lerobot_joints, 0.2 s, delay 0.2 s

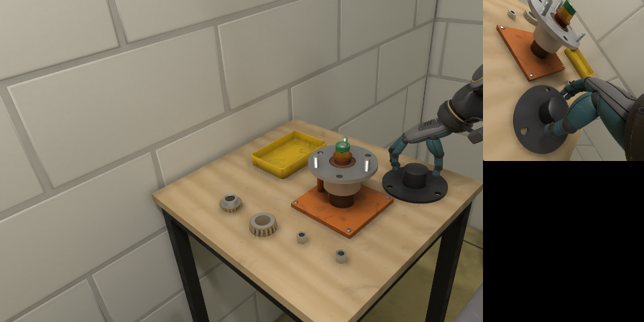R joints -54 -18 -85 138 29 22 -76, 377 -109 42, 0 0 -100, 96 29 0, 62, tips 13 2 104, 20 77 105, 5 77 105. Torso joints 450. Base. Camera 67 562 504, 69 -52 -51, -65 -75 -12
{"j1.pos": -54.1, "j2.pos": -17.8, "j3.pos": -85.0, "j4.pos": 137.7, "j5.pos": 28.8, "j6.pos": 22.2, "j7.pos": -76.4, "grip.pos": 77, "thumb_x.pos": 12.8, "thumb_y.pos": 1.7, "thumb_z.pos": 104.3, "index_x.pos": 20.4, "index_y.pos": 76.7, "index_z.pos": 105.1, "middle_x.pos": 5.5, "middle_y.pos": 76.8, "middle_z.pos": 105.1, "t1.pos": 449.7, "forward.pos": 0.0, "left.pos": 0.0, "turn_left.pos": 0.0}

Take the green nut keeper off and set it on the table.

{"j1.pos": -19.7, "j2.pos": -18.2, "j3.pos": -37.5, "j4.pos": 134.1, "j5.pos": 14.6, "j6.pos": 28.6, "j7.pos": -41.4, "grip.pos": 53, "thumb_x.pos": 13.3, "thumb_y.pos": 17.0, "thumb_z.pos": 103.9, "index_x.pos": 19.4, "index_y.pos": 65.6, "index_z.pos": 105.2, "middle_x.pos": 5.5, "middle_y.pos": 67.6, "middle_z.pos": 105.1, "t1.pos": 449.7, "forward.pos": 0.0, "left.pos": 0.1, "turn_left.pos": 0.0}
